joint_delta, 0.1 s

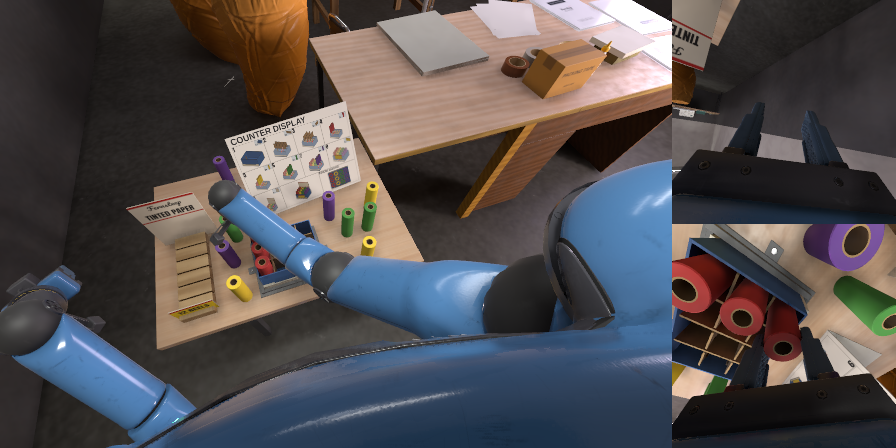R joints -33 34 62 -9 -93 78, 571 60 1001, 11 -11 -99, 72 69 1, 40. L joints 32 -3 133 0 -78 0, 475 458 1189, 68 41 -60, -52 86 0, 47. Torso joints 845. Base. Camera 95 -22 1755, 48 -17 -86, -34 -94 0

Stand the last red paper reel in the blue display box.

R500499479501524503490 B500500500
